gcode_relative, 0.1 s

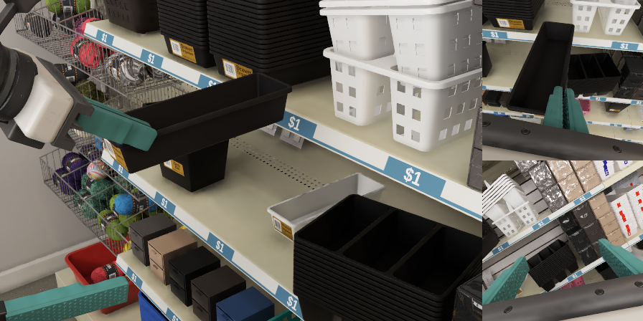R 179 -382 273, 99 -11 -7, -13 -95 -29, 110. L 299 -172 354, 83 5 -56, -4 -99 -14, 4. Camera 35 -734 614, 52 74 -43, 81 -59 -3

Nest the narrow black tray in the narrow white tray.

T2 G91 G1 X-0.8 Y5.5 Z-23.1 A-0.3 B1.8 C0.5 S0.0
